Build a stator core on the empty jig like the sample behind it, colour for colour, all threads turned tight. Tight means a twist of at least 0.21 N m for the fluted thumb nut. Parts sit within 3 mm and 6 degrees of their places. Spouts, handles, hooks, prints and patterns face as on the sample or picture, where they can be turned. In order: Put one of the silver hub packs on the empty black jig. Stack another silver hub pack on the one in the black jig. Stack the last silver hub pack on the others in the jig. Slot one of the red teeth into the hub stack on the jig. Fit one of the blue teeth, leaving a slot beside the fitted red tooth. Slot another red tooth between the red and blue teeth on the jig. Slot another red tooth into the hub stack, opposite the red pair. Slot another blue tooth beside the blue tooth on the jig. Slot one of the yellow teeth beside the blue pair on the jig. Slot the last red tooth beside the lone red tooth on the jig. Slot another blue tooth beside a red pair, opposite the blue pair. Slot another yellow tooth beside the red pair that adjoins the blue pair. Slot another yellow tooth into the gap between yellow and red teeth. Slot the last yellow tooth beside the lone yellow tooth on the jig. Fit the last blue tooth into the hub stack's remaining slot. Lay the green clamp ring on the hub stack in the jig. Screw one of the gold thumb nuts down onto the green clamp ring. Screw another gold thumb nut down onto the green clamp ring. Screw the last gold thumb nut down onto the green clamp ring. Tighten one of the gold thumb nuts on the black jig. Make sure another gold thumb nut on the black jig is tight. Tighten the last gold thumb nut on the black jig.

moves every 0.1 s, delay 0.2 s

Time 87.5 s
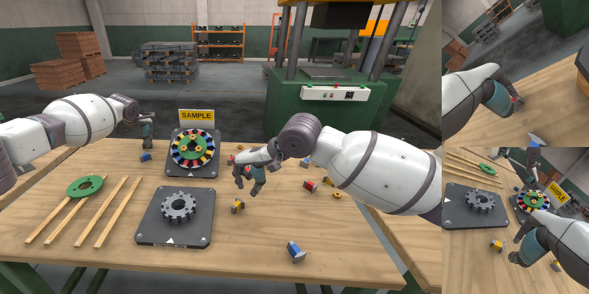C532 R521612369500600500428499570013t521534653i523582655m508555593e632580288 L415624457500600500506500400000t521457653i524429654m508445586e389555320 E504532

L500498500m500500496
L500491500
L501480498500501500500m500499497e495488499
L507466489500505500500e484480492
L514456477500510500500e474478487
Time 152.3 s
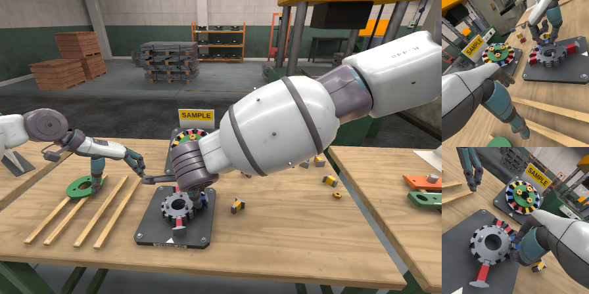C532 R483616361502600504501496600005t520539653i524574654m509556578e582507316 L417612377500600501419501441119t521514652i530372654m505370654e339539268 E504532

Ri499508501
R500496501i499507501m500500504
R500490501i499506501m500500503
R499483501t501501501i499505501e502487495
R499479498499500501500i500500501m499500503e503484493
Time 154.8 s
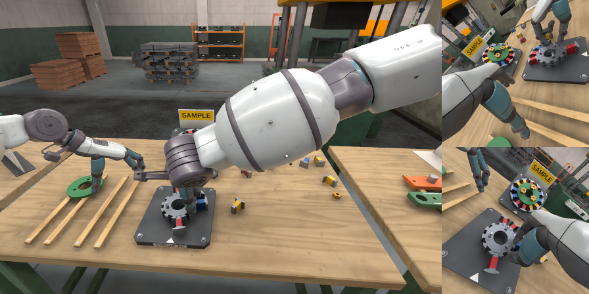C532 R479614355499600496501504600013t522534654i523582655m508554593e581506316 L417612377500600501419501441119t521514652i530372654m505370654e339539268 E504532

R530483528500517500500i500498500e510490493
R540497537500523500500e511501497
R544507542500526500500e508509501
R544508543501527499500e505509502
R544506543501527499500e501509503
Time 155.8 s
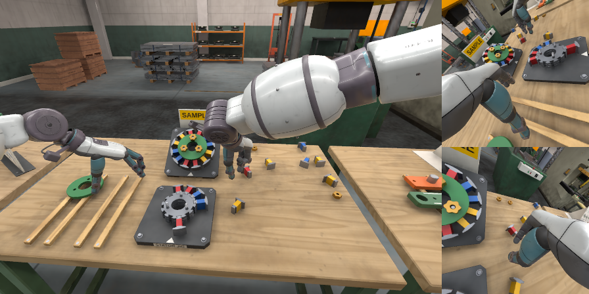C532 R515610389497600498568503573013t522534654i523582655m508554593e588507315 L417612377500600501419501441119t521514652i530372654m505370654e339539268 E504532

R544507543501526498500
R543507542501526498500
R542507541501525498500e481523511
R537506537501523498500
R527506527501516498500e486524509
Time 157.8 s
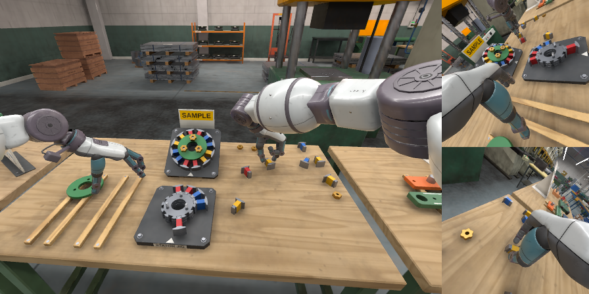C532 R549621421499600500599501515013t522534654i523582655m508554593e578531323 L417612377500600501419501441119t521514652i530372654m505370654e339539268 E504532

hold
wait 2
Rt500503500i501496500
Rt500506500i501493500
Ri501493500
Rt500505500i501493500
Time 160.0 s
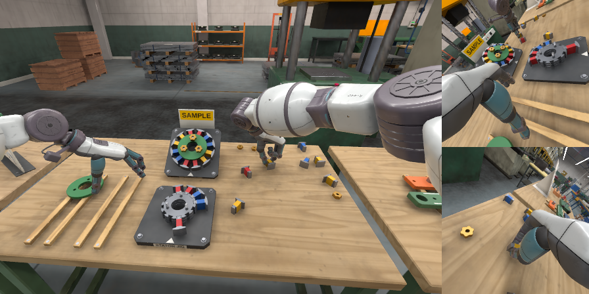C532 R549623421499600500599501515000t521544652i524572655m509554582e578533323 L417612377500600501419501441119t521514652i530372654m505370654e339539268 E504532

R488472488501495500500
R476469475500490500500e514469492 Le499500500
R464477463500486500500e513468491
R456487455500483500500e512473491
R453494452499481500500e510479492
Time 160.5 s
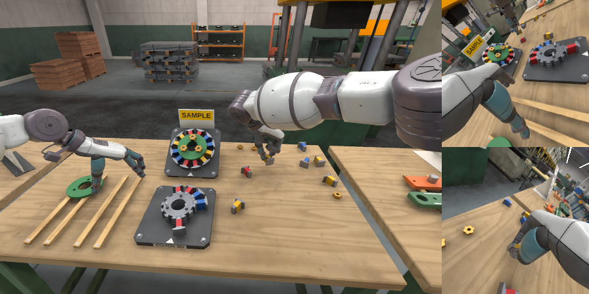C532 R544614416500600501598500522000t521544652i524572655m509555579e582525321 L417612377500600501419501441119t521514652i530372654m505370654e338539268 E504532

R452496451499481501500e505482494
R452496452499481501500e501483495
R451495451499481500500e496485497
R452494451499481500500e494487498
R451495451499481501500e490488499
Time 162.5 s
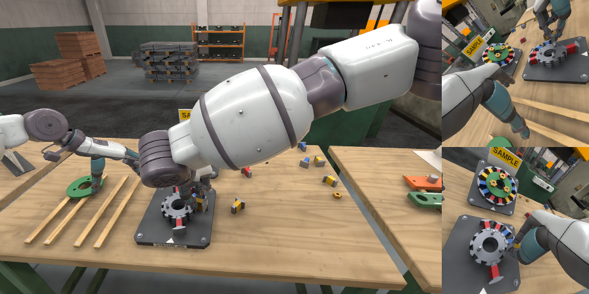C532 R482610353499600500547500588000t521544652i524572655m509555579e573506318 L417612377500600501419501441119t521514652i530372654m505370654e339539268 E504532

R500501500501501500500
R500502499502502500500
R499503498502502500500
R499503498502502500500
R500504499
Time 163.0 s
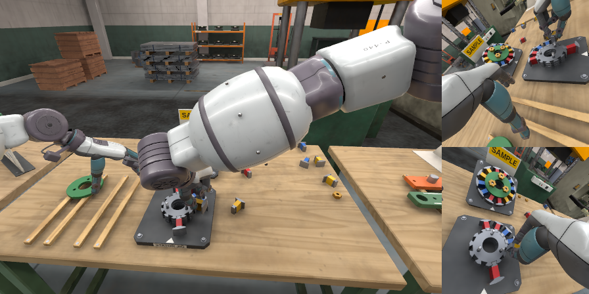C532 R482610353499600502549499587000t521544653i524572655m509556579e573507318 L417612377500600501419501441119t521514652i530372654m505370654e339539268 E504532

R500505500
R500505500
R500504500
hold
hold
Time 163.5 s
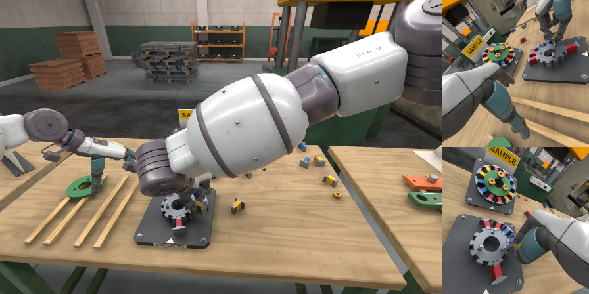C532 R482613353499600503550497586000t521544653i524572655m509556579e571508319 L417612377500600501419501441119t521514652i530372654m505370654e339539268 E504532

hold
hold
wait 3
R500503500
R500506500
R499508500500500499500
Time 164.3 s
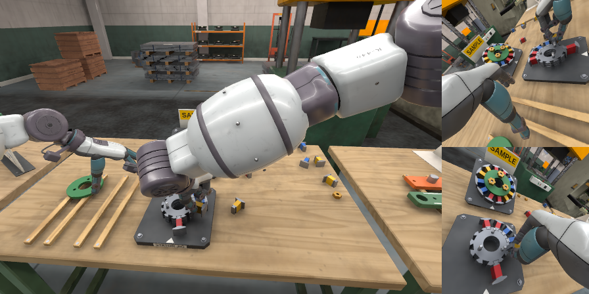C532 R482613353499600503550497586000t521544653i524572655m509556579e571509319 L417612377500600501419501441119t521514652i530372654m505370654e339539268 E504532

R499509501
R499507501499500499500
R499505500
hold
hold
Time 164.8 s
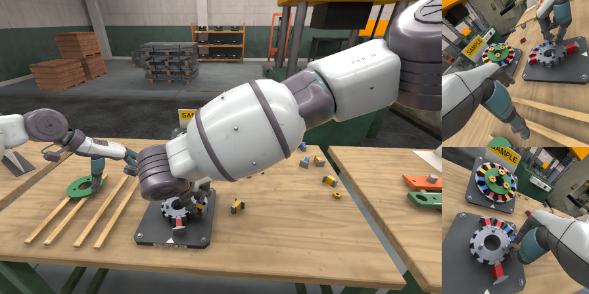C532 R482615353500600503550497586000t521544653i524572655m509556579e571510320 L417612377500600501419501441119t521514652i530372654m505370654e339539268 E504532

R499504500t505526490i505472488
Rt502509497i502490497
Rt500499500i499500500
Ri499500500
Rt500499500i499500500
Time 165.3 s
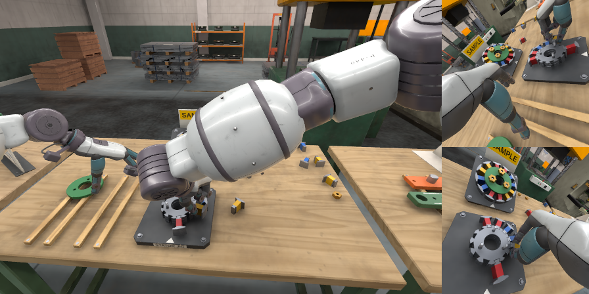C532 R482615353500600503550497586001t521543653i525573655m509556579e570510320 L417612377500600501419501441119t521514652i530372654m505370654e338539268 E504532

Ri500500499
Rt501498500i500502499
Rt501494500i499507499m500499503
Rt501490500i499509499m500498505
Rt501493500i499509499m500499509
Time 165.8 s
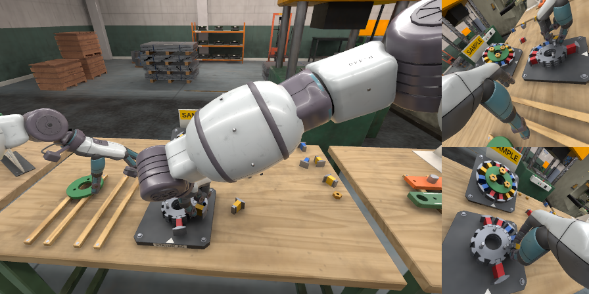C532 R482616353500600503550498586004t521540653i524575655m509556579e570511320 L417612377500600501419501441119t521514652i530372654m505370654e339539268 E504532

Rt500498500i499508500m500501506
Rm500500504
Ri499506502m500500503
Rm500500503
Ri499505502m500500503
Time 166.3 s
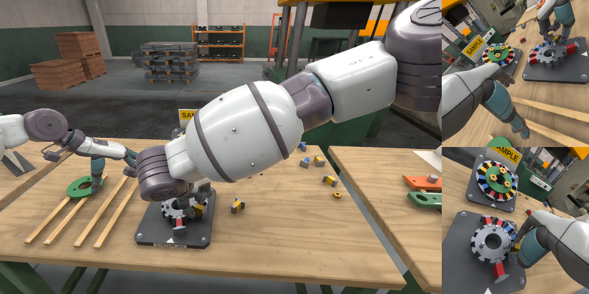C532 R482616353500600503550498586014t521534653i523582653m509555588e570511320 L417612377500600501419501441119t521514652i530372654m505370654e339539268 E504532

Rm500500503
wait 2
R501501502
R501496502e499494498
R500490502i499504501
R499481501
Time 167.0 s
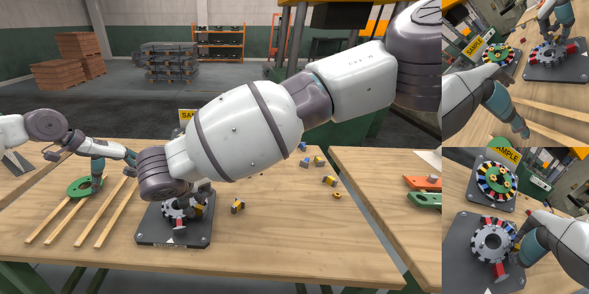C532 R482616353500600503550497586014t521534653i523582655m509554592e570511320 L417612377500600501419501441119t521514652i530372654m505370654e339539268 E504532

R498477498499500500500i500499500
R493482491496500502500i501497500
R489493486493500503500i501496499
R489503490494500503500e497505502
R493509497e494503502
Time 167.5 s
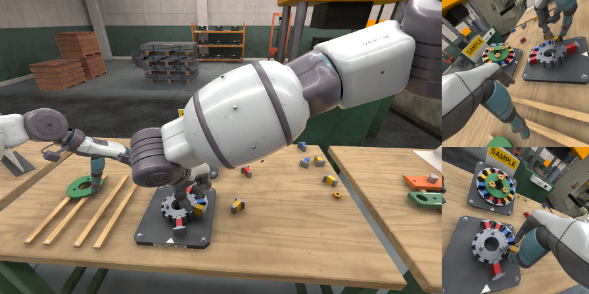C532 R480607351498600499550501586015t521534653i523584655m509554592e571506318 L417612377500600501419501441119t521514652i530372654m505370654e339539268 E504532

R496511501e494506503
R496511501e495506503
R496512500e494507503
R496514500500500500500e494510504
R497513501e496508503
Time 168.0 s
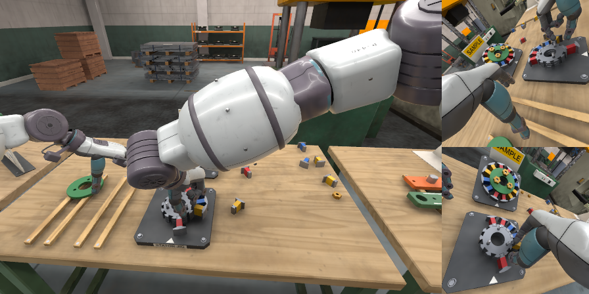C532 R477611349497600496550505586014t521534653i523582654m509554592e569508320 L417612377500600501419501441119t521514652i530372654m505370654e338539269 E504532

R498512501
R500510500i499501501
hold
Ri499503502
Ri499504501
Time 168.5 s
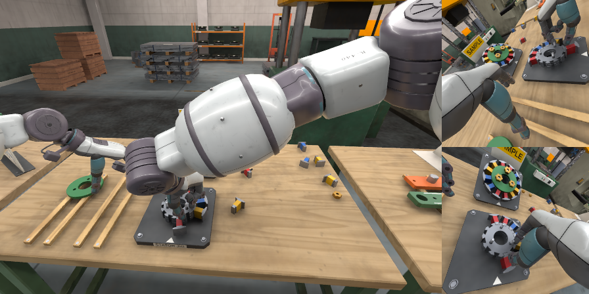C532 R476614350497600497551504586013t521534653i523580654m509554592e567510321 L417612377500600501419501441119t521514652i530372654m505370654e339539269 E504532

hold
Ri499505501
R500506499
R500499499i499506501
R502491501i499506501
R509480511499504500500
R519474521500509500500i500499500e513488494
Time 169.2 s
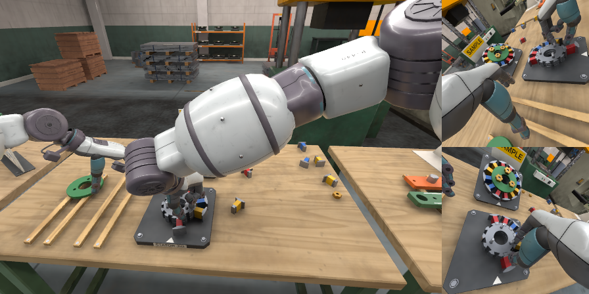C532 R476614349497600497551504586013t521534653i523582655m509554592e567510320 L417612377500600501419501441119t521514652i530372654m505370654e339539268 E504532

R530484533500515500500i500497499e516493495
R538498542501518499500e515502498
R542509547501520499500e513511501
R542509548501520499500i500499500e509512502
R543510547501521499500e508512502
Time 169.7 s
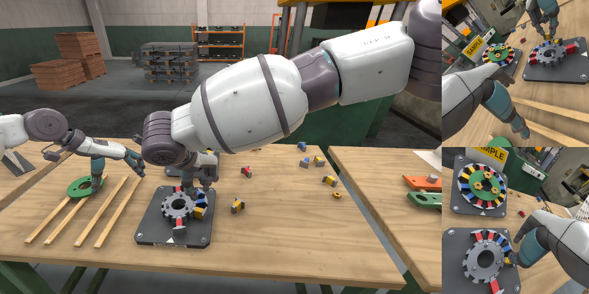C532 R487606362497600497565504576014t521534653i523583655m509554592e574508319 L417612377500600501419501441119t521514652i530372654m505370654e339539269 E504532

R542509547501521498500
R542509546501520498500
R541510546501520498500e500517504
R540510545502519498500e496517505
R536509542502518498500e491517506
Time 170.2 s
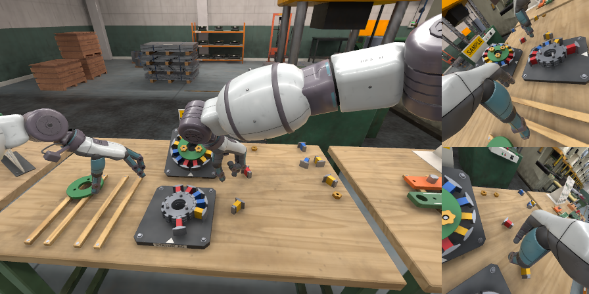C532 R508611386497600498588503547014t521534653i523582655m509554592e578515320 L417612377500600501419501441119t521514652i530372654m505370654e339539268 E504532

R527508531501513499500e493515505
R517508519501508499500e495511503
R507503508e497505502
R502502502501501499500e497501501
R499498501
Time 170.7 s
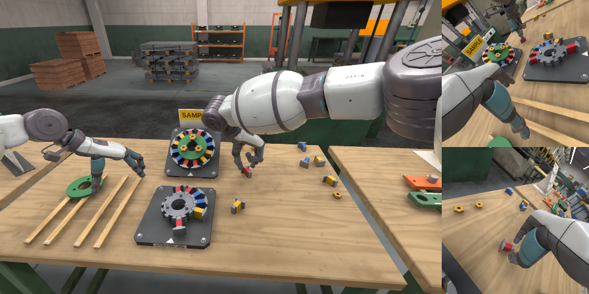C532 R525615404499600500597501522014t521534653i523582655m509554592e576523322 L418612377500600501419501441119t521514652i530372654m505370654e339539268 E504532

hold
hold
hold
hold
hold
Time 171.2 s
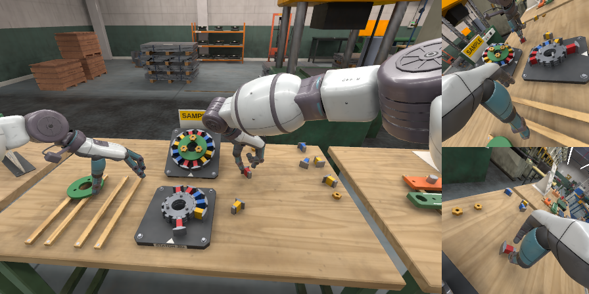C532 R525617404499600500598500521014t521534653i523582655m509554592e575524322 L418613377500600501419501441119t521514652i530372654m505370654e339539268 E504532

R501502500
R503506501500499500500
R503511501
R502513501500499500500
R501514500
R500512500
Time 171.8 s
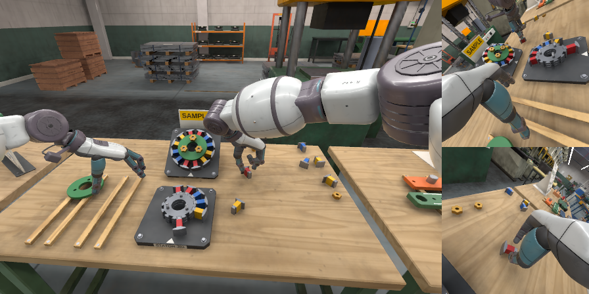C532 R526620405499600500597500522014t521534653i523582655m509554592e575525323 L417613377500600501419501441119t521514652i530372654m505370654e339539268 E504532

R500507500
R500502500
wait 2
Rt500502500i500497500
Rt500503500i501495500
Rt500503500i501495500
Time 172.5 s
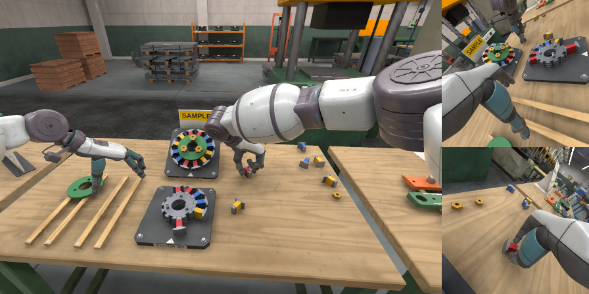C532 R526624405499600501597500523014t521534653i523582655m509554592e575528323 L417613378500600501419501441119t521514652i530372654m505370654e339539268 E504532

Rt500503500i501495500
Rt500503500i500495500
Rt500503500i500495500
Rt500503500i501495500
Rt500503501i500501500
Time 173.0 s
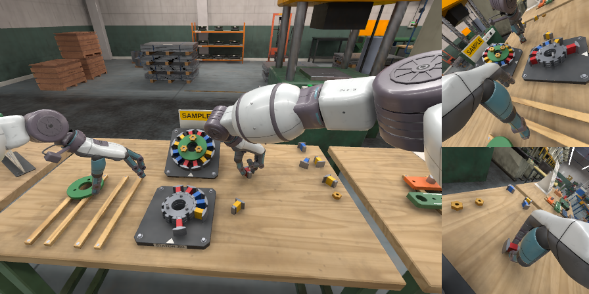C532 R526623405499600501597500523006t522538653i524575655m509554592e575528323 L418613377500600501419501441119t521514652i530372654m505370654e339539268 E504532

Rt500505499i501493498
Rt501519494i503480492m500500497
Rt503530487i506467485m500499496
Rt504534485i507466483
Ri507465483m500500496
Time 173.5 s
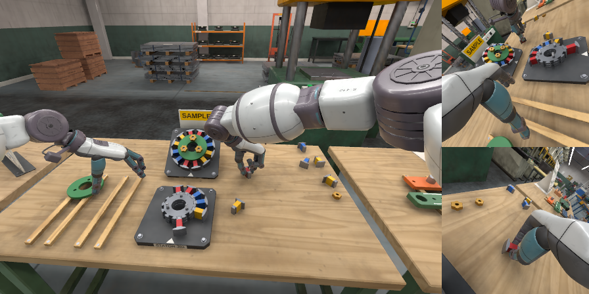C532 R526624405499600501597500523001t522541653i524571655m509554592e575528323 L418613377500600501419501441119t521514652i530372654m505370654e339539268 E504532

Rt505533486m500500496
Rm500500496
Rm500500496
hold
Rm500500496
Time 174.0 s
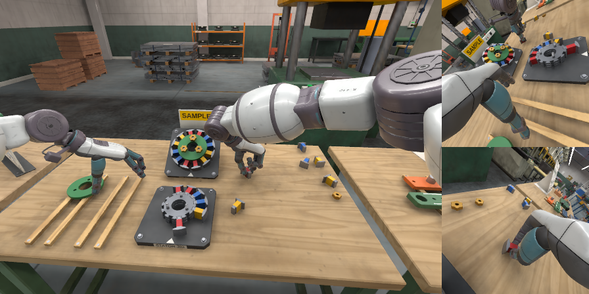C532 R526623405500600501597500523000t521542652i524570655m509554585e575528323 L418613377500600501419501441119t521514652i530372654m505370654e339539268 E504532

R500495500
R500487500
R495477496500495500500m500501498e505482496 Le499500500
R487469488500486500500e509473493
R478469479500477500500e515470490
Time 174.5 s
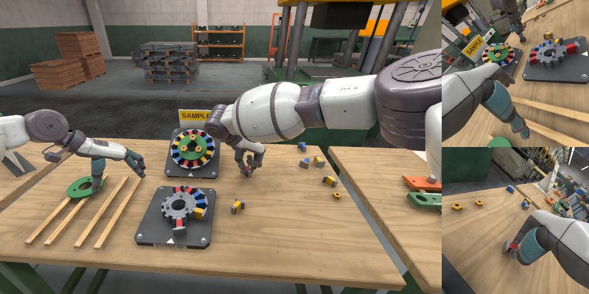C532 R526622405500600500597500523000t521542652i524570655m509554580e576527323 L418613377500600501419501441119t521514652i530372654m505370654e339539268 E504532

R472478472500469500500e520475489
R468488469500465501500e519477489
R467494468499463501500e520482489
R466494468499463501500e518485490
R466493468499463501500e518490491
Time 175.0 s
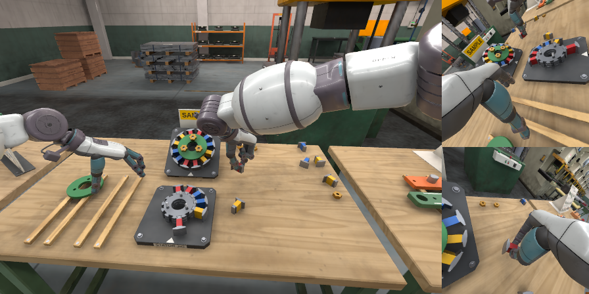C532 R515609394500600501580500561000t521542652i524570655m509555579e583513318 L417612377500600501419501441119t521514652i530372654m505370654e339539268 E504532

R466492468500463501500e517490491
R467493468500463501500e517492491
R467494468500463501500e515494492
R467493468499463501500e515497493
R466492468499463501500e513498494
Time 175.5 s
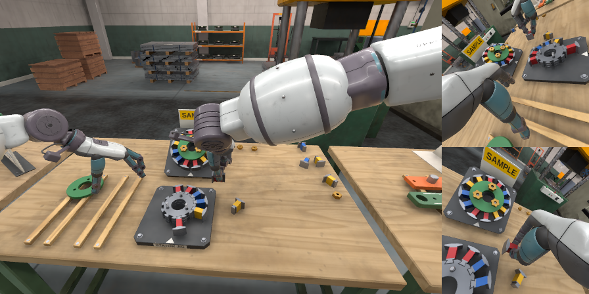C532 R498606378500600501526499596000t521542652i524570655m509555579e591507313 L417612377500600501419501441119t521514652i530372654m505370654e339539268 E504532

R466494468499463501500t506534486m500501500e510500496
R466496469500463501500e507499497
R466498469500463502500e503501499
R466500468499463501500e497500501
R466501469499463501500e494498502
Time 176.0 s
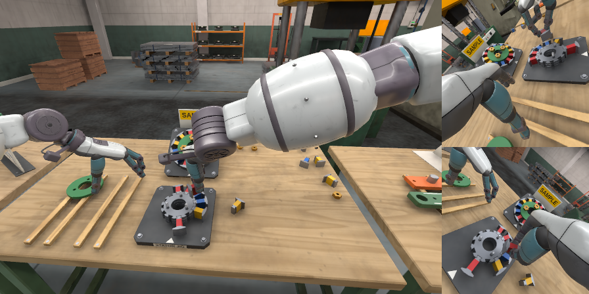C532 R481603361501600501463499593000t521542652i524570655m509556579e595505311 L417612377500600501419501441119t521514652i530372654m505370654e339539268 E504532

R468503472499466501500e490499504
R473509476499471501500e487506507
R481514484499480501500e490508507
R491518492499490501500e493513507
R498515498e499509504
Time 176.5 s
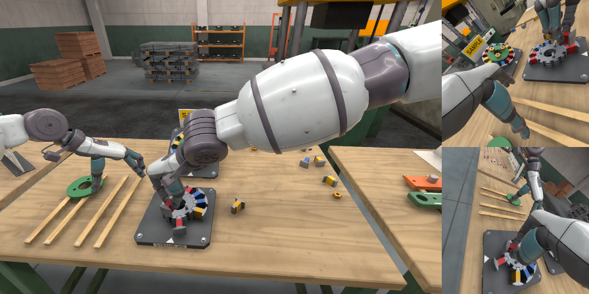C532 R465604346500600501417500555001t521542652i524570655m509556579e591504312 L418612377500600501419501441119t521514652i530372654m505370654e339539268 E504532

hold
hold
hold
hold
R500500501
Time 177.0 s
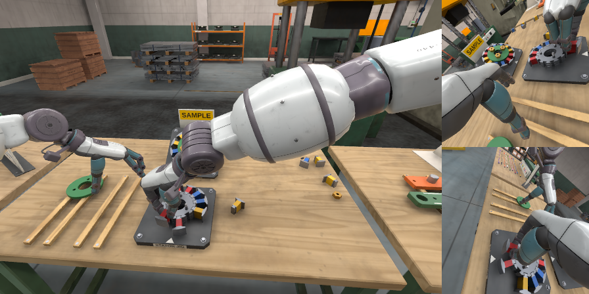C532 R462609344499600501412499548001t521542652i524570655m509556579e589508314 L417612377500600501419501441119t521514652i530372654m505370654e339539268 E504532

hold
R500500500
hold
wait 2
R500501500500500502500
R500502500500500503500t507534485i507466483
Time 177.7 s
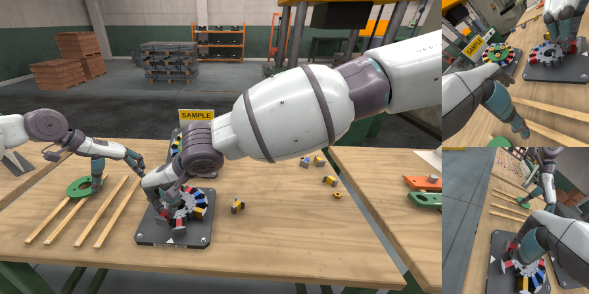C532 R462610344499600500412499548001t521542652i524570655m509556579e589508314 L418612377500600501419501441119t521514652i530372654m505370654e339539268 E504532

R501503499500500503500
R501502499501500503500
R501503499
R501504500
R500505500
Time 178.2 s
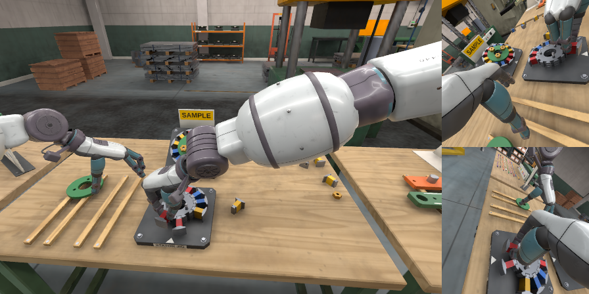C532 R462611344495600501412495548000t522542652i524570655m509556579e591511314 L417612377500600501419501441119t521514652i530372654m505370654e339539268 E504532

R500505500
hold
hold
hold
hold
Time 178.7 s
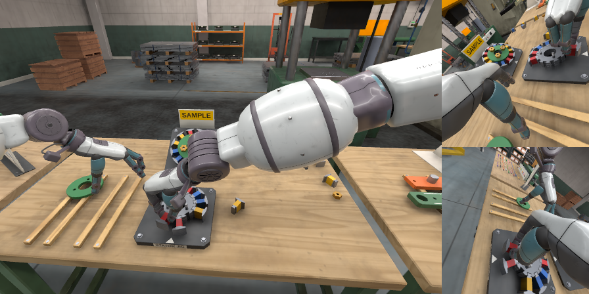C532 R462613344495600501412495548000t522542652i524571655m509556579e592513315 L417612377500600501419501441119t521514652i530372654m505370654e339539268 E504532

hold
hold
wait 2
R500502500499500501500
R500505500
R500507500
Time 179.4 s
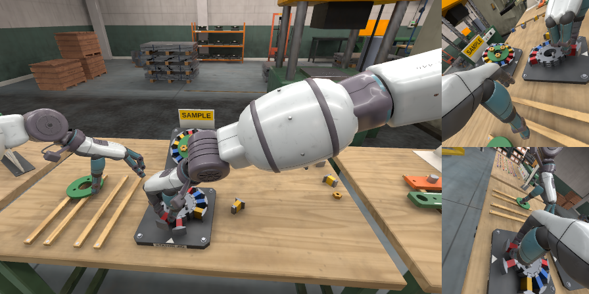C532 R462613344495600501412495547000t522542652i524570655m509556579e592513315 L418612377500600501419501441119t521514652i530372654m505370654e339539268 E504532

R500507500499500500500
hold
hold
hold
hold
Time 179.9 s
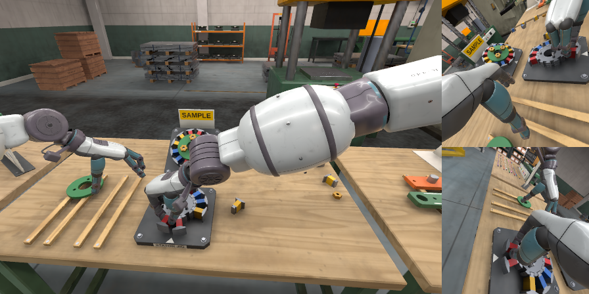C532 R463616344494600500412495547000t522542652i524570655m509556579e592516315 L418612377500600501419501441119t521514652i530372654m505370654e339539268 E504532

hold
hold
hold
R500500500t504518494i503482493
Rt501500500i500499500
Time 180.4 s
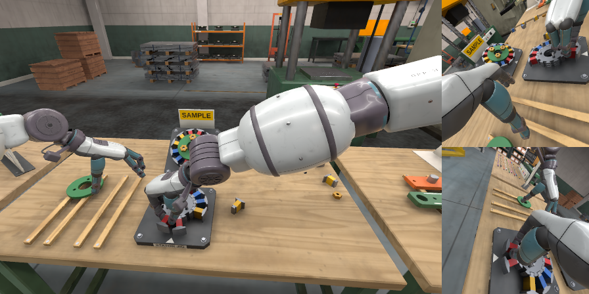C532 R463616344494600500412495547000t521542652i524571655m509556579e592516315 L417612377500600501419501441119t521514652i530372654m505370654e339539268 E504532

Rt500499500i500501500
hold
Rt500500499i500500499
Rt500499500
Rt500496500i499504500m500500501
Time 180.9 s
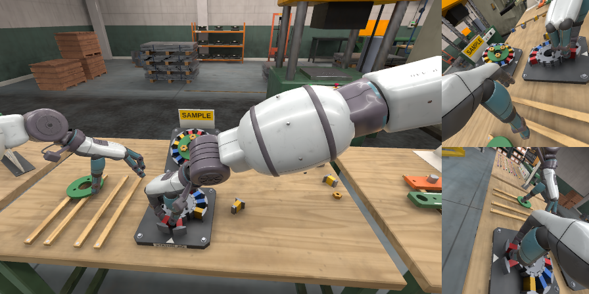C532 R462616344494600500412495548004t521540653i524573655m509556579e592516316 L418612377500600501419501441119t521514652i530372654m505370654e339539268 E504532

Rt500492501i499510500m500501504
Rt500491501m500499508
Rt500491501i500505500m500498510
Rt499492501i500501500
Rt499492501m499500503
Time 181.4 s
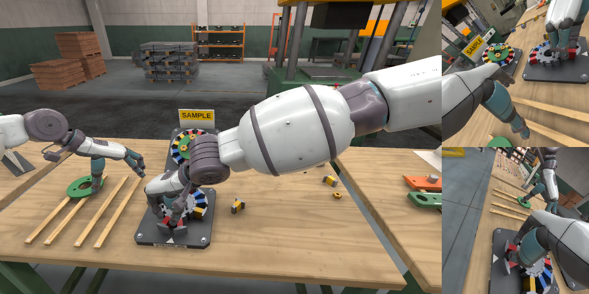C532 R462615344494600500412495548012t522536653i523582655m509555585e592516316 L418612377500600501419501441119t521514652i530372654m505370654e339539268 E504532

R501499500t498492501m499500503
R501495500e500492498
R502489500
R502482500t497494501m500500501
R507482499499500497500t499501500
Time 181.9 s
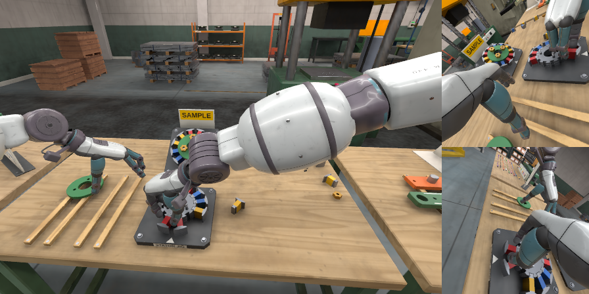C532 R462614344494600500412495548016t522531653i523582655m508554592e592514315 L418612377500600501419501441119t521514652i530372654m505370654e339538268 E504532

R515490496498500491500t500506500
R517499496498500490500e494479495
R511506500t501505500e495490498
R505511504
R502513505
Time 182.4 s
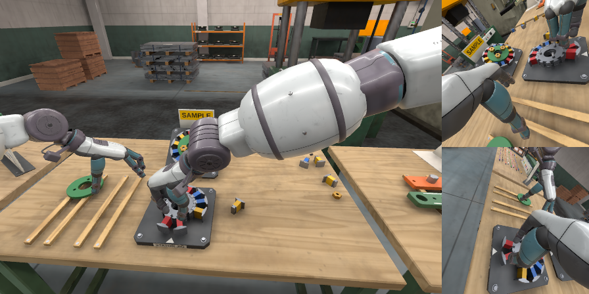C532 R468609343503600498412504548015t521533654i523582655m508554592e592505313 L418612377500600501419501441119t521514652i530372654m505370654e339539268 E504532

R501512504
R502515503
R502515503i499502501
Ri499502501
Ri499502501
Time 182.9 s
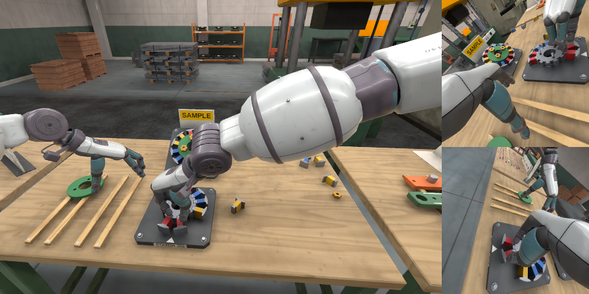C532 R469613345503600498412503548012t521534654i524581654m508554592e591507314 L417612378500600501419501441119t521514652i530372654m505370654e339539269 E504532

Ri498504501
Ri498505501
R502502501
R502494502
R508485506i499505501
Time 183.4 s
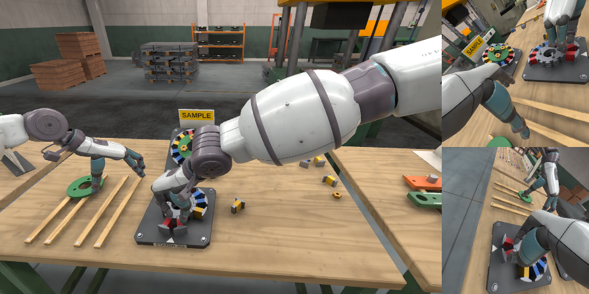C532 R468614345503600498412503547012t522535654i523580654m508554592e591508314 L417612377500600501419501441119t521514652i530372654m505370654e339539269 E504532

R519475513500501499500i500501500e516484488
R533477521500503500500i500498500e527490485
R546488529500504500500e536501484
R554501534500504500500e539512485
R556506536500504501500e538516485
